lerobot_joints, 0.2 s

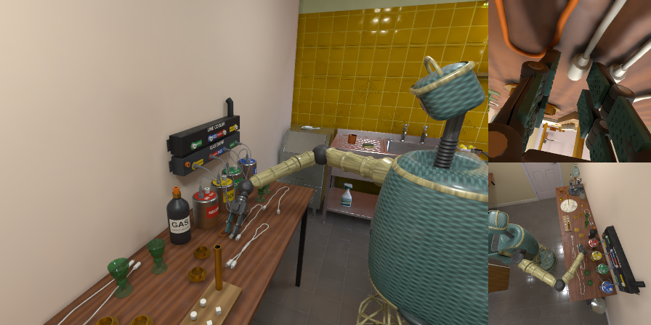R joints 85 41 78 91 -55 -45 -62, 794 -33 34, -2 70 -71, -100 -5 -1, 30. Torso joints 685. Base. Camera 256 916 804, 42 -84 -35, -89 -45 1
{"j1.pos": 84.8, "j2.pos": 40.8, "j3.pos": 78.0, "j4.pos": 91.4, "j5.pos": -54.7, "j6.pos": -45.3, "j7.pos": -62.4, "grip.pos": 26, "t1.pos": 685.0, "forward.pos": 0.0, "left.pos": 0.0, "turn_left.pos": 0.0}

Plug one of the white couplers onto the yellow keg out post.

{"j1.pos": 84.6, "j2.pos": 40.5, "j3.pos": 78.1, "j4.pos": 91.0, "j5.pos": -54.4, "j6.pos": -45.6, "j7.pos": -62.5, "grip.pos": 0, "t1.pos": 684.8, "forward.pos": 0.0, "left.pos": 0.0, "turn_left.pos": 0.0}
